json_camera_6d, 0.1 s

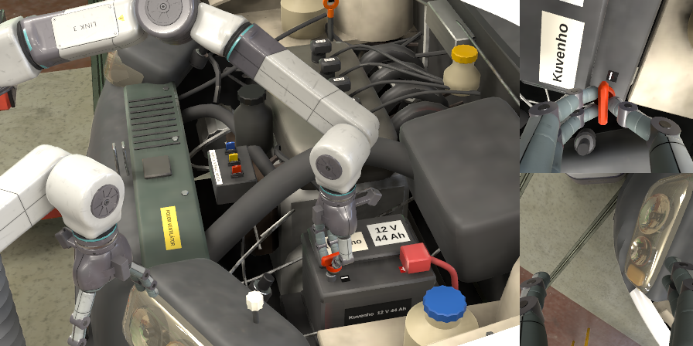R -212 208 1252, 4 79 61, 57 -52 63, 126, tips 0 -75 146, 12 74 147, -12 74 147. L 131 150 1526, 2 76 65, 38 60 -71, 7, tips 0 9 144, 12 -16 147, -12 -15 147. Camera 1851, -4 -79 -61
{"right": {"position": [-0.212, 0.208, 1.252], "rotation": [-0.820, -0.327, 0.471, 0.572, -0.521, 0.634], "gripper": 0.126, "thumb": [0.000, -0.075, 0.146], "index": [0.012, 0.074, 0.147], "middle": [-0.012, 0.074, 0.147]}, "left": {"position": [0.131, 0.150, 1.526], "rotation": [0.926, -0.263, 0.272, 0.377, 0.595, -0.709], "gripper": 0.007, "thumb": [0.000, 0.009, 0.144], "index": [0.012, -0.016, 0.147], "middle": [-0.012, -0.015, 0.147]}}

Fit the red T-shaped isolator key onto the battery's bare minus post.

{"right": {"position": [-0.213, 0.208, 1.252], "rotation": [-0.819, -0.328, 0.471, 0.572, -0.521, 0.634], "gripper": 0.126, "thumb": [0.000, -0.075, 0.146], "index": [0.012, 0.074, 0.147], "middle": [-0.012, 0.074, 0.147]}, "left": {"position": [0.130, 0.148, 1.526], "rotation": [0.927, -0.261, 0.271, 0.375, 0.600, -0.706], "gripper": 0.100, "thumb": [0.000, 0.064, 0.149], "index": [0.012, -0.066, 0.149], "middle": [-0.012, -0.065, 0.149]}}
